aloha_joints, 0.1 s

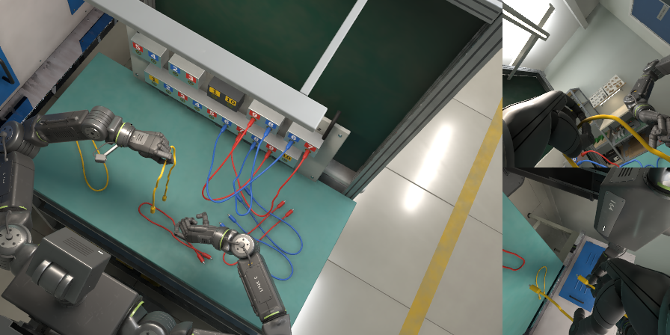R joints 116 75 -118 128 -18 44 26, 387 -111 255, 53 75 -40, -81 58 0, 27, tips 13 12 91, 13 67 91, 6 37 62, -8 34 55, -18 33 50. L joints 76 41 -47 114 110 -42 -11, 442 -13 416, 10 -73 -68, -14 66 -73, 0, tips 15 -38 89, 15 -51 90, 5 -38 53, -9 -36 47, -18 -35 43. Torso joints 656. Base. Camera 16 -312 1710, 38 8 -92, 49 -86 13
[1.332, 0.718, -0.826, 1.989, 1.916, -0.726, -0.188, 0.00, 0.015, -0.038, 0.089, 0.015, -0.051, 0.090, 0.005, -0.038, 0.053, -0.009, -0.036, 0.047, -0.018, -0.035, 0.043, 2.022, 1.314, -2.061, 2.238, -0.308, 0.759, 0.452, 0.34, 0.013, 0.012, 0.091, 0.013, 0.067, 0.091, 0.006, 0.037, 0.062, -0.008, 0.034, 0.055, -0.018, 0.033, 0.050, 0.656, 0.000, 0.000, 0.000]

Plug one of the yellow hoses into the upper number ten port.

[1.332, 0.718, -0.826, 1.989, 1.916, -0.726, -0.188, 0.00, 0.018, -0.052, 0.080, 0.018, -0.038, 0.084, 0.005, -0.038, 0.053, -0.009, -0.036, 0.047, -0.018, -0.035, 0.043, 2.023, 1.314, -2.061, 2.238, -0.308, 0.759, 0.453, 0.34, 0.013, 0.012, 0.091, 0.013, 0.066, 0.091, 0.006, 0.037, 0.062, -0.008, 0.034, 0.055, -0.018, 0.033, 0.049, 0.656, 0.000, 0.000, 0.000]
